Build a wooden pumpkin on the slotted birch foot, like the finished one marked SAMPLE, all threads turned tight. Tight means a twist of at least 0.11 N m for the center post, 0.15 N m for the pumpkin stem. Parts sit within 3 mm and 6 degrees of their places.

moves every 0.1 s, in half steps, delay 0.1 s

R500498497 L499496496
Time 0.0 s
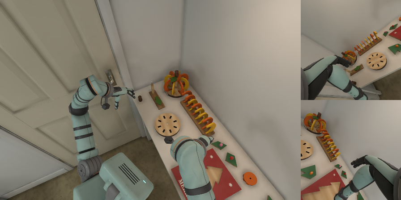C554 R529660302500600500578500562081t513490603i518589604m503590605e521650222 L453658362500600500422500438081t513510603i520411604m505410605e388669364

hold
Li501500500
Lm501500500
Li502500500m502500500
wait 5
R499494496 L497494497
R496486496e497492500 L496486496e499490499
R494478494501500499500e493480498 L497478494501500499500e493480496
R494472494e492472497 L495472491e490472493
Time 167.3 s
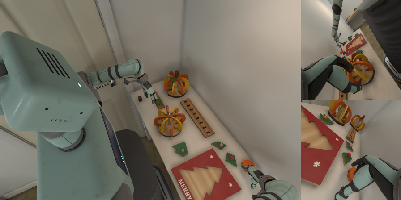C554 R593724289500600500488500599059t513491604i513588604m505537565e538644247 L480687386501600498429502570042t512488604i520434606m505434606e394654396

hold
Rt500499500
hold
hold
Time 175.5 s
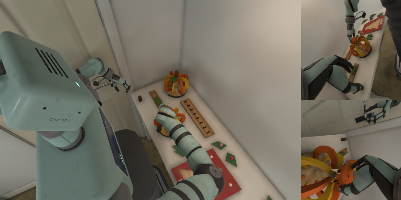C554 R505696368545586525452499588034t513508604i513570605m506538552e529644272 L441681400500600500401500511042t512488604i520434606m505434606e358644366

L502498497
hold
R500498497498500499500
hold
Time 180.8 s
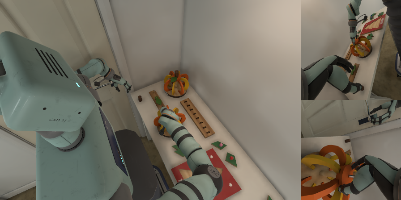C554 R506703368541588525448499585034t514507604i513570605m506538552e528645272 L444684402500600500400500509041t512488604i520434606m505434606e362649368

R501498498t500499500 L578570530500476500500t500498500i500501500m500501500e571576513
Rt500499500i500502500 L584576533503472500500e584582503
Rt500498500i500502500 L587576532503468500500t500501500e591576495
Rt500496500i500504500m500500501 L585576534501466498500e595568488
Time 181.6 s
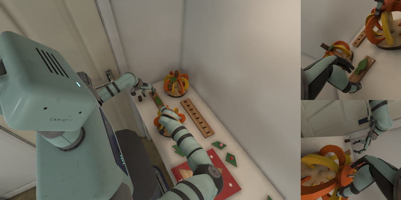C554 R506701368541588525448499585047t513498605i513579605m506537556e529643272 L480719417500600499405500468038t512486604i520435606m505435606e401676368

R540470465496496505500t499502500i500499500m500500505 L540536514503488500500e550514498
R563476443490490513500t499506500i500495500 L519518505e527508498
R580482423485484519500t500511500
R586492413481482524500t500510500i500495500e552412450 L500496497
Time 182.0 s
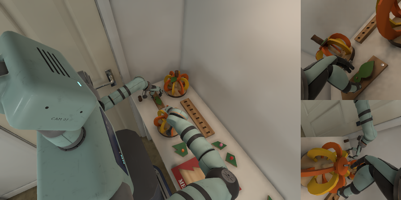C554 R517695359533591523443501582040t512504605i513574605m506537562e541630263 L488726420500600500408500461038t512486604i520435606m505435606e408678368

R588502411479482527500t500503500i500494500e532454446
R585508411479482527500t500501500
R579512409479480527500t500498500i500499500
R576510407479482524500t500505500i500495500
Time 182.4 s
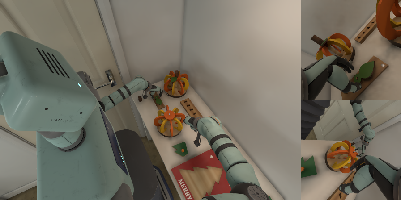C554 R536697339513599511432501573030t513510605i513568605m506537562e545627250 L488726420500600500408500461038t512486604i520435606m505435606e408678368

R572508412482484519500t500501500i500499500
R556506432487490513500t500504500i500495500
R537502453493496505500t500500499i500501500
R518500474t500500499
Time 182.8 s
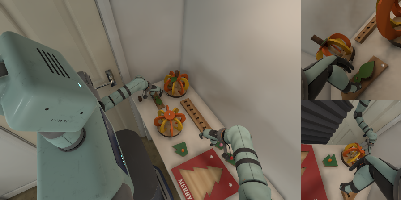C554 R550698323500600501425499566026t513512605i513565605m506537562e546629245 L488726420500600500408500461038t512486604i520435606m505435606e408678368

R505500491t500499500
hold
hold
hold
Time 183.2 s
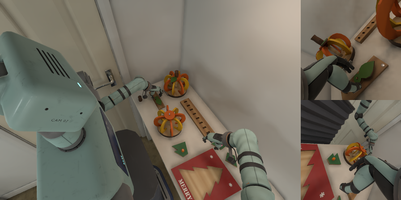C554 R551699321500600500425500566027t513512604i513567605m506537562e545629244 L488726420500600500408500461038t512486604i520435606m505435606e408678368

hold
L497496500
hold
hold
hold
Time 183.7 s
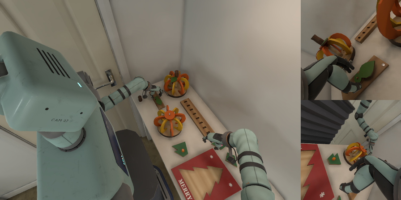C554 R551699321500600500425500566027t513512604i513567605m506537562e546629244 L487726421500600500408500461038t512486604i520435606m505435606e408678368

L497512498
R498498499 L497524498t500497500i500503500m500504500
L498516499500498500500t500495500i500506500m500506500
Li500506500m500506500
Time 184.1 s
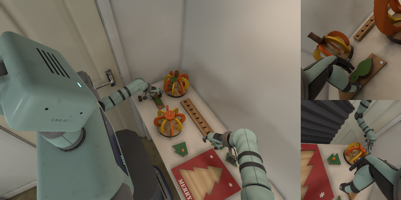C554 R551699321500600500425500566027t513512604i513567605m506537562e545629244 L487730421500600500408500460033t513484605i520438606m505438606e409678368

L498498499500500500500t500495500i500506500m500506500
R497496498 Lt500496500i500506500m500506500
Lt500496500i500506500m500506500
Lt500496500i500506500m500506500
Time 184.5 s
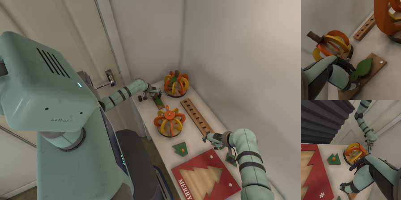C554 R551699321500600500425500566027t513512604i513567605m506537562e546629244 L487730421500600500408500460022t513479605i520445606m505445606e409678368

Lt500501500i500502500m500506500
Lt500496499i499503499m500502499
Lt501491498i499504498m500503498
Lt501487497i499506498m500504497
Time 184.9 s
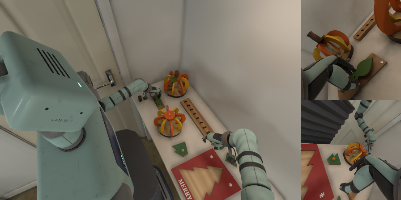C554 R551699321500600500425500566027t513512604i513567605m506537562e546629244 L487730421500600500408500460020t513479605i520447606m505447606e409678368

hold
L500494497t501488497i499507498m500505498
L500482497
L499468494498500499500
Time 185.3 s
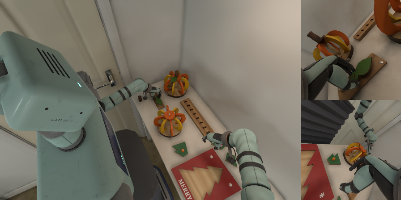C554 R551699321500600500425500566027t513512604i513567605m506537562e546629244 L487729421500600500408500460018t513478604i520446605m505448605e408678368

L503456480487502495500
L509446459475504490500
L517430437473508489500
L522418420479510491500
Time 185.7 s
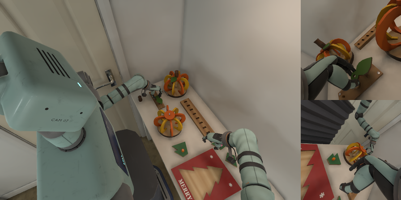C554 R551699321500600500425500566027t513512604i513567605m506537562e546629244 L490717412506599485407500463018t513478604i520447605m506448605e406677369

L524410412494512498500e499504492
L527408407508512503500e511506489
L533422399518512506500e525510484
L538440390522512507500e539516472
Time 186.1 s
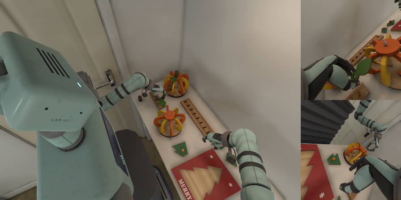C554 R551699321500600500425500566027t513512604i513567605m506537562e546629244 L496699392503599489404500471018t513478604i520447605m506448605e408678366

L542462388519510505500e545518462
L541480395513508503500
L529496421507506501500e527508478
L516506454e511504493
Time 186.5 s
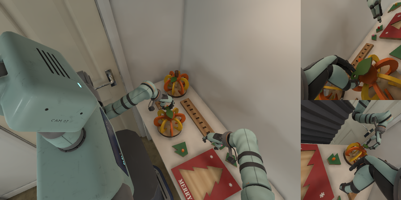C554 R551699321500600500425500566027t513512604i513567605m506537562e546629244 L505694371500600501403500477018t513478604i520447605m506448605e416681359

L506506479
hold
hold
hold
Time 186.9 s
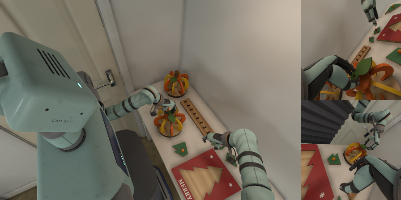C554 R551699321500600500425500566027t513512604i513567605m506537562e546629244 L506696368500600500403500477018t513478604i520447605m506448605e417682358

L498498499498502499500
L499498502495500496500
L498500503494498495500
hold
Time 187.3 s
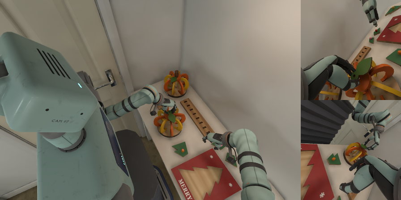C554 R551699321500600500425500566027t513512604i513567605m506537562e546629244 L506696368502600497403502477018t513478604i520447605m506448605e415682358

L497502500498500499500
L498502499
L498500499
L498502499
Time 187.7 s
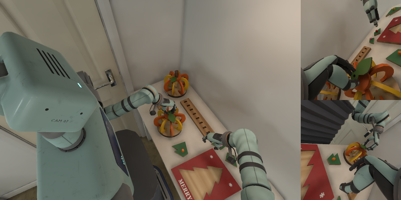C554 R551699321500600500425500566027t513512604i513567605m506537562e546629244 L506697368503600497403502477018t513478604i520447605m506448605e415681358

L498502499
L498504499
L498506499
L498506499
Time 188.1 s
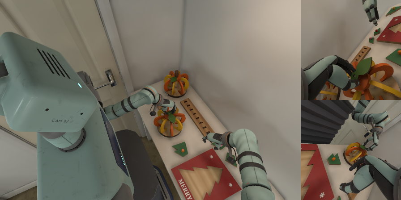C554 R551699321500600500425500566027t513512604i513567605m506537562e546629244 L506698368503600497403502477018t513478604i520447605m506448605e414681358

L498506499
L498506499
L498504499
L497502500
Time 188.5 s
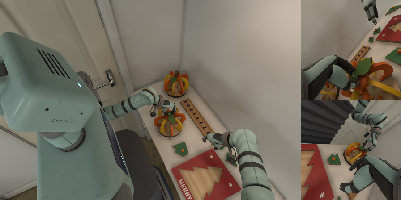C554 R551699321500600500425500566027t513512604i513567605m506537562e546629244 L506700368503600497403502477018t513478604i520447605m506448605e413681358

hold
hold
L498498499
Lt501492498i499505499m500504499
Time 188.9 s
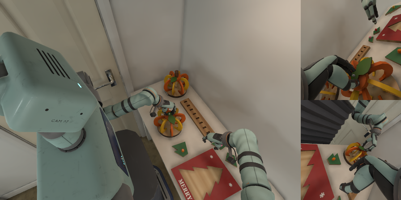C554 R551699321500600500425500566027t513512604i513567605m506537562e546629244 L506700368503600497403502477018t513478604i520447605m506448605e413681358

Lt500497500i500502500m500501500
Lt500501500i500499500m500499500
Lt500501500i500499500
Lt500502500i500498500m500498500
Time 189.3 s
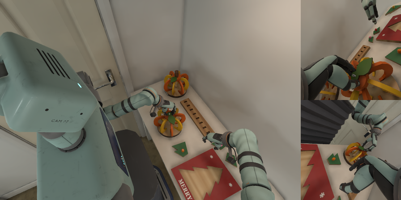C554 R551699321500600500425500566027t513512604i513567605m506537562e546629244 L506700368503600497403502477021t513479605i520445606m506447605e413681358

Lt500502500i500497500m500497500
Lt500506500i500493500m500492500
Lt500510500i500491500m500487500
Lt500510500m500487500
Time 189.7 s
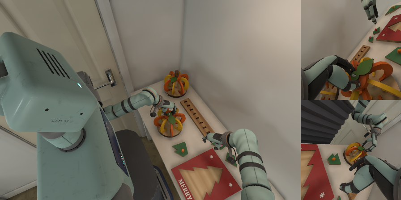C554 R551699321500600500425500566027t513512604i513567605m506537562e546629244 L506700368503600497403502477032t513484605i521439606m506440605e413681358

Lt500508499m500490499
Lt500505499
Lt500498500m500502500
L498494499t500495501m500504501
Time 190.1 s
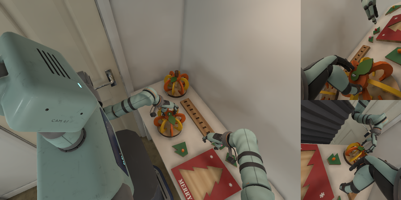C554 R551699321500600500425500566027t513512604i513567605m506537562e546629244 L506700368503600497403502477046t512491604i521435606m506431604e413681358

L498482499m500504501
L496470502
L482478516500494500500m500501500
L466494534500486500500t500498500i499501500m500502500
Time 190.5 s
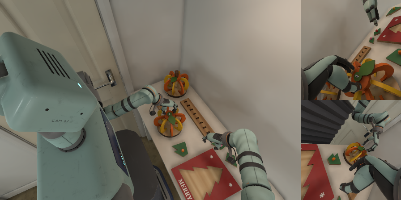C554 R551699321500600500425500566027t513512604i513567605m506537562e546629244 L504697370503600497403502475039t513486605i521435606m506435605e413681359

L444508555502474501500
L429522571502460501500
L425530579502450501500
L424536580502442501500
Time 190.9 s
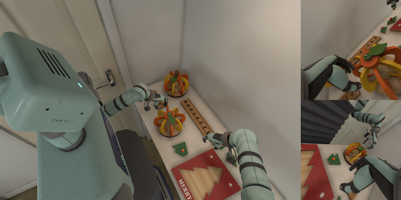C554 R551699321500600500425500566027t513512604i513567605m506537562e546629244 L490701385503600498414501449036t513485605i520436606m506436605e401680355

L427542580503438502500e466494468
L430546580502438504500e473492486
L430548580502438504500e484496488
L429546581503440502500e492498494
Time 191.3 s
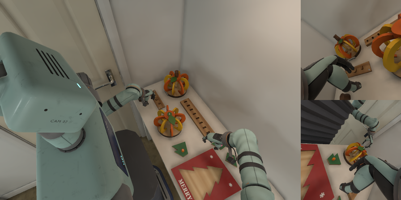C554 R551699321500600500425500566027t513512604i513567605m506537562e545629244 L474711403501600499447500415036t513485605i520436606m506436605e395678351

L430544580502448501500e498500499
L436540575500456503500e506502502
L450530557500470503500
L466520537502484501500
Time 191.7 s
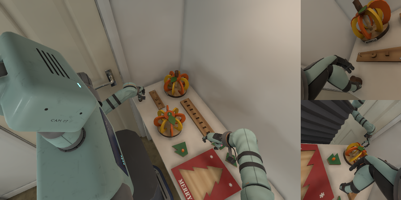C554 R551699321500600500425500566027t513512604i513567605m506537562e546629244 L460720419500600499476499403036t513485605i520436606m506436605e395678351

L482510519
hold
hold
L500496497
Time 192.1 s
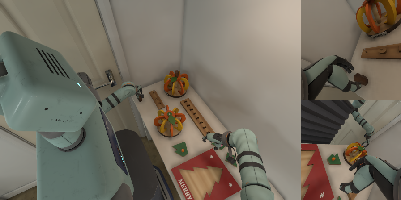C554 R551699321500600500425500566027t513512604i513567605m506537562e546629244 L458722422500600500479500402036t513485605i520436606m506436605e395678352

L500500497
L498518499500498500500
L498536499
L497542498
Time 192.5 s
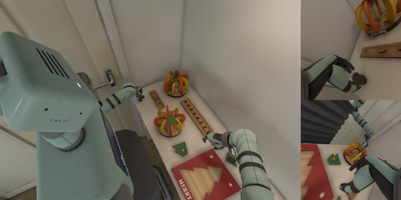C554 R551699321500600500425500566027t513512604i513567605m506537562e546629244 L458727422500600500480500402036t513485605i520436606m506436605e395678352

L498538496t500497500i500505500m500503500
L500520497t500495500i500507500m500505500
L498504499t500495500i500507500m500505500
Lt500495500i500507500m500505500
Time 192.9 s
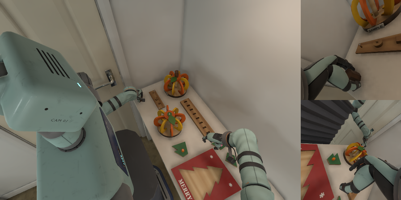C554 R551699321500600500425500566027t513512604i513567605m506537562e546629244 L458732421500600500480500402027t513481605i520442606m506441605e396678352

Lt500495500i500507500m500505500
Lt500499500i500502499m500505500
Lt500498499i500504499m500501500
Lt501491498i500506498m500502499
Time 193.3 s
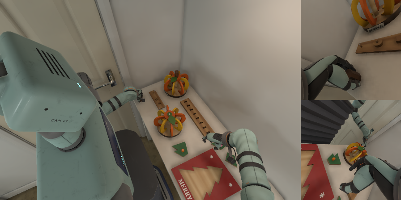C554 R551699321500600500425500566027t513512604i513567605m506537562e546629244 L458732421500600500480500402024t513481605i520445606m506444606e396678352

Lt501484496i499509498m500504498
Lt502480495i498511497m499507497
R496500502499502502500 Lt502482495
R485510516492514507500e497500520 L498488499m500508497
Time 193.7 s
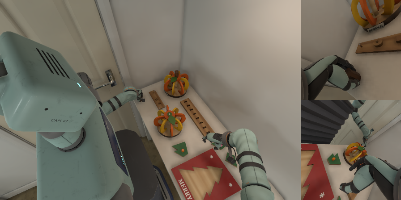C554 R551699321500600500426500567027t513512604i513567605m506537562e545629245 L458732421500600500480500402020t513478605i520446606m505445605e396678352

R473522532487528513500e493506535 L502480497500502500500
R465532544484546520500e486518540 L516470482500506500500
R459538552482560529500e482526542 L531458463500512500500
R461538550484564533500 L551446441501526498500e499500494
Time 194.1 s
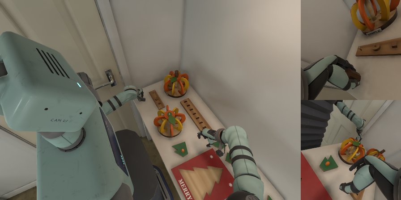C554 R543706330482598490451500587027t513512604i513567605m506537562e543632254 L462726418500600500475500403020t513478605i520446606m506445605e396678350

R463538544488566534500 L568438423500542500500e496498505
R465536541492568537500 L574432418500554500500
R465536538498568539500e471556498 L576430420500562500500
R462536539503566538500 L576428422498566499500
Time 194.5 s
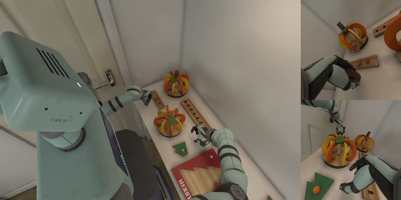C554 R534715341452587500501500600027t513512604i513567605m506537562e537642257 L478712401499600501440500420020t513478605i520446606m506445605e396678354

R461536540507566536500 L576428422498564499500
R457536542513566535500 L574432418498564499500
R455534541515562532500 L572438414498560499500
R460532535516552525500 L569448409500552500500
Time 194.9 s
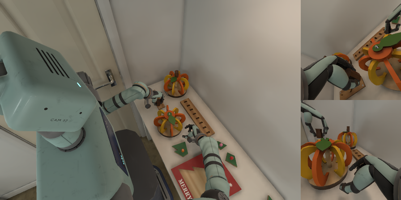C554 R524722351437570534547500588027t513512604i513567605m506537562e528655255 L495698383500600501410500456020t513478605i520446606m506445605e405679363

R468528528513538515500 L562460411500542500500
R478522518508524509500 L544478431497526500500
R488518509506514505500 L526494457497510500500
R493516502 L513500480
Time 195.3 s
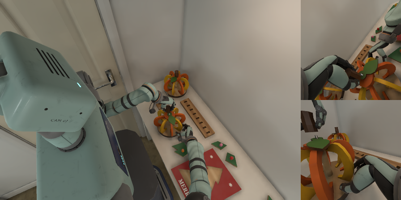C554 R519728357440562551564500577027t513512604i513567605m506537562e518664256 L505693369499600500403500476020t513478605i520446606m506445605e417680363

R497512498
R498508499
R498508499
Rt497501500
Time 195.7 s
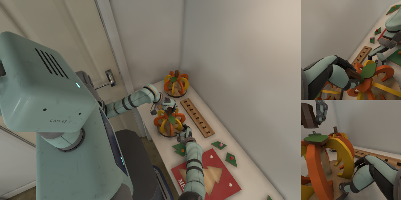C554 R519730357440561552565499576028t516512605i514566605m506537562e515666257 L506693368500600500403500476020t513478605i520446606m506445605e417680363

Ri498501500
Rt495500500
hold
Rt494501500i497501500
hold
Rt493501499i497501500
Ri497501500 L499498502
Rt493501499
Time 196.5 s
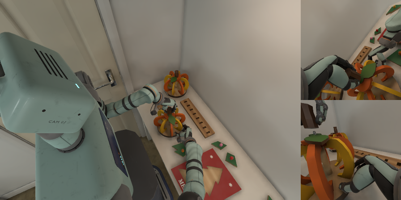C554 R519730357440561552565499576027t515512604i513566605m506537562e515666256 L506693368500600500403500476020t513478605i520446606m506445605e417680363

Rt493501500i497501500 L502498501
Rt492501500
R500508497497500500500i497501500
L500500500500500497500
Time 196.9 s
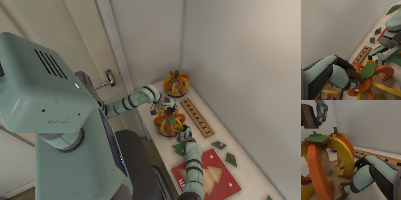C554 R519729357440561552565499576027t514512605i513566605m506537562e515666256 L506693368500600500403500476020t513478605i520446606m506445605e417680363

Rt492501499 L499502502500500490500
L499502502500500490500
Rt491501499
Ri497501500
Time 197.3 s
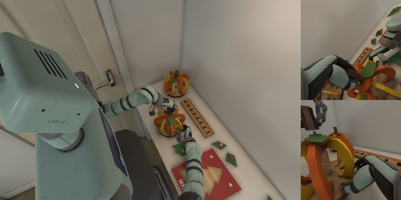C554 R519729357440561552565499576027t514512604i513567605m506537562e515666256 L506694368505600500403505476020t513478605i520446606m506445605e414680363

R500508497 L503500500
L503502500
Rt491501500 L502502501
L500502500
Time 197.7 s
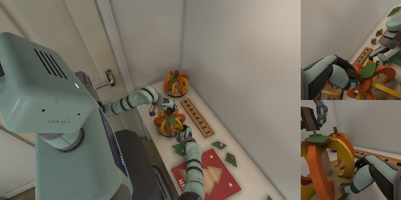C554 R519729357440561552565499576027t514512604i513566605m506537562e515666256 L506694368505600500403505476020t513478605i520446606m506445605e414680363

Rt490502499 L500504500
L502504501
Rt490501499 L502506501
L500506500
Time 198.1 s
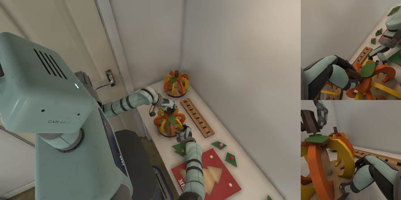C554 R519729357440561552565499576027t513512605i512567605m506537562e515666256 L506696368505600500403505476020t513478605i520446606m506445605e413680363

Rt490501499 L500506500
L502504501
hold
R500498500500500500500 L500498500
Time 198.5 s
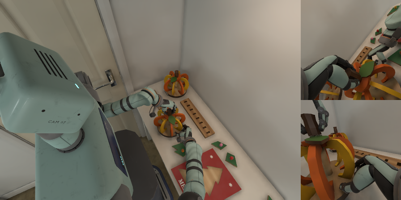C554 R519729357440561552565499576027t513512605i512567605m506537562e515666256 L506697368505600500403505476020t513478604i520446606m506445605e413680363

Rt489501499
Ri499500500
Rt492501499i501499500
Ri502499500
